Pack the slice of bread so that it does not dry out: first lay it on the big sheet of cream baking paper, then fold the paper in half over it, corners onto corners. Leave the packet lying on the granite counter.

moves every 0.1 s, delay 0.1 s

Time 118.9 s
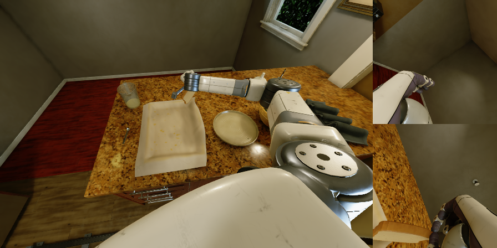C552 R500614409531582548447473580000t517535606i520549607m506543569r490541561l479540555e577574340 L365526255513495599599497487096t515512623i521394624m504394625r487393622l472396602e385611199 E472552

R460509487501489500500
R460510487501489499500
R460510486501489500500
R461510486501489500500e478506504
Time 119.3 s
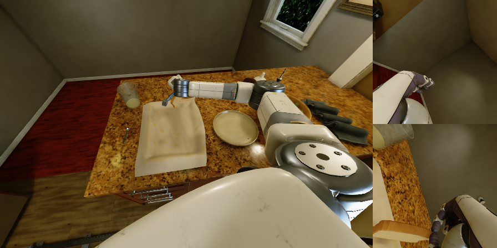C552 R483618403523581553434473570000t517535606i520549607m506543569r490541561l479540555e568578342 L364525255513495599599497487096t515512623i521394624m504394625r487393622l472396602e385611199 E472552

R462513486500490500500e478506503
R466515487500490500500e480507502
R480521488500493500500
R493524490501496500500
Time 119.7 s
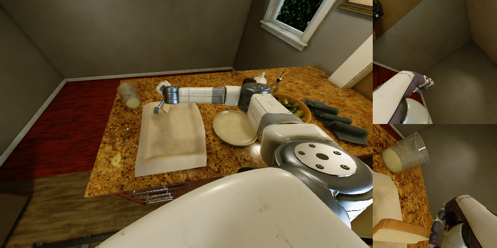C552 R467624398515581557424473559000t517535606i520549607m506543569r490541561l479540555e560581343 L365526255513495599599497487096t515512623i521394624m504394625r487393622l472396602e385611199 E472552

R504526491
R510525492
R514523491
R514521490
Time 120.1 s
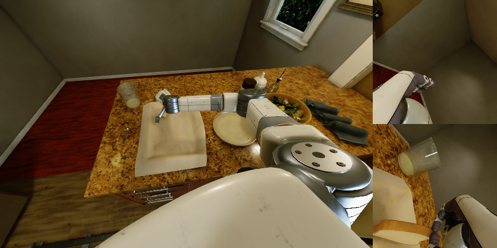C552 R469635394514580558423472558000t517535606i520549607m506543569r490541561l479540555e563586340 L364525255513495599599497487096t515512623i521394624m504394625r487393622l472396602e385611199 E472552

R515519488e513504495
R516517488
R517516488
R517517487
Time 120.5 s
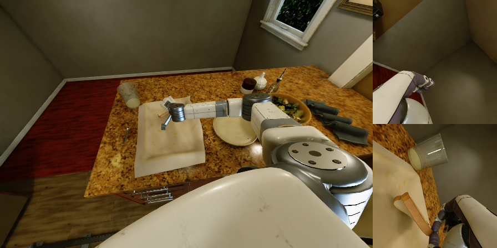C552 R476642389514581558423472558000t517535606i520549607m506543569r490541561l479540555e569588337 L364525255513495599599497487096t515512623i521394624m504394625r487393622l472396602e385611199 E472552

R516517489
R514517490
R511517491
R509517492
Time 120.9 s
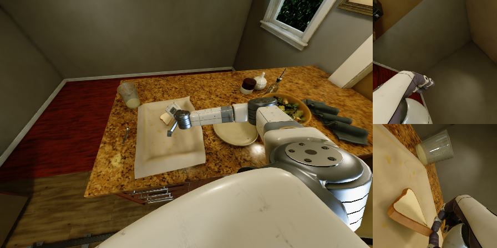C552 R482650384514581558423472558000t517535606i520549607m506543569r490541561l479540555e573591334 L364525255513495599599497487096t515512623i521394624m504394625r487393622l472396602e385611199 E472552

R509517494
R509517495
R508517495
R507515495
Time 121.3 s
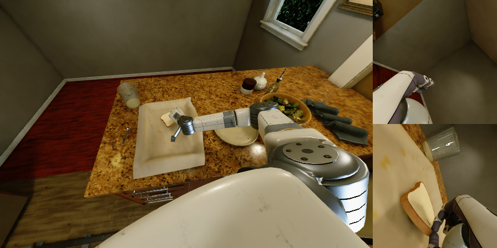C552 R486657382514581558423472558000t517535606i520549607m506543569r490541561l479540555e576594332 L364525255513495599599497487096t515512623i521394624m504394625r487393622l472396602e385611199 E472552

R504509496
hold
hold
hold
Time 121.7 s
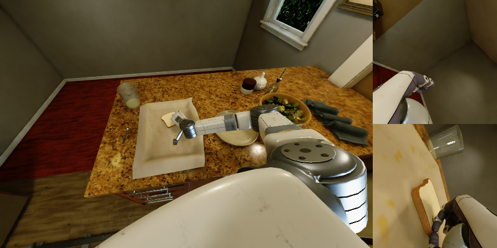C552 R487660381514581558423472558000t517535606i520549607m506543569r490541561l479540555e576595331 L364525255513495599599497487096t515512623i521394624m504394625r487393622l472396602e385611199 E472552

Ri500498499
Rt500497501i499506501m500500502r500500502l500500502
Rt500493502i498515501m500500505r500499504l500500503
Rt500492501i497517501m500500505r500499505
Ri498512500m500500502r500500502
Rt500498499m500500501r500500502l500500501
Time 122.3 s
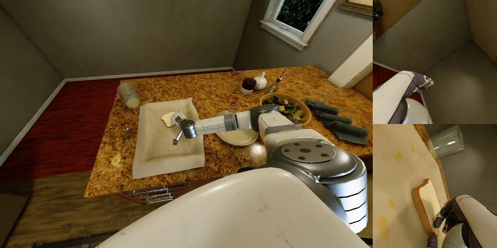C552 R487660381514581558423472558011t517528607i518565608m506543573r490540565l478540558e576595331 L364525255513495599599497487096t515512623i521394624m504394625r487393622l472396602e385611199 E472552

Rm500500501
Rr500500501
R502499499l501499501
R507495495e507493501
R511487492
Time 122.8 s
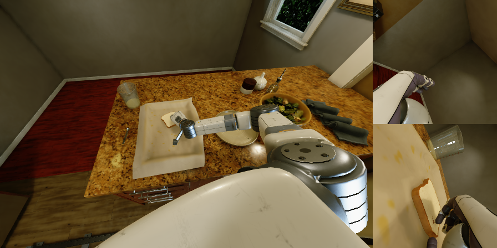C552 R488660380514581558423472558014t518527606i517567608m506543574r490540566l479539559e577594331 L364525255513495599599497487096t515512623i521394624m504394625r487393622l472396602e385611199 E472552

R512478492
R512469492
R512461491
R513457490
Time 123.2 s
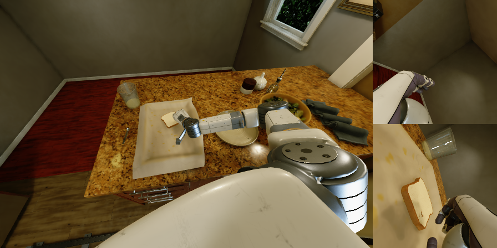C552 R493649376514580558423472558014t518527606i517567608m506543574r490540566l479539559e585588331 L364525255513495599599497487096t515512623i521394624m504394625r487393622l472396602e385611199 E472552

R513456490e519475500
R512461491
R510468493
R506479496
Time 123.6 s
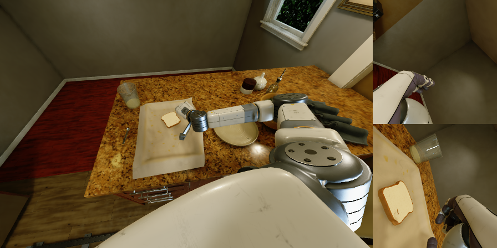C552 R498632372514580558423472558014t518527606i517567608m506543574r490540566l479539559e592579330 L364526255513495599599497487096t515512623i521394624m504394625r487393622l472396602e385611199 E472552

hold
R500498500
hold
hold
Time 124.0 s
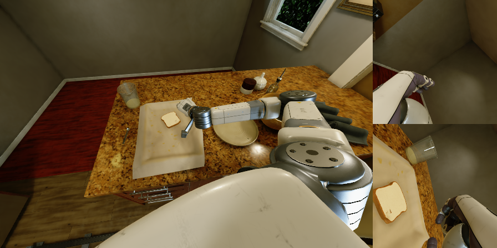C552 R499628371514581558423472558014t518527606i517567608m506543574r490540566l479539559e593578330 L365526255513495599599497487096t515512623i521394624m504394625r487393622l472396602e385611199 E472552

B501503500
B504511500
B509522500
B513534500
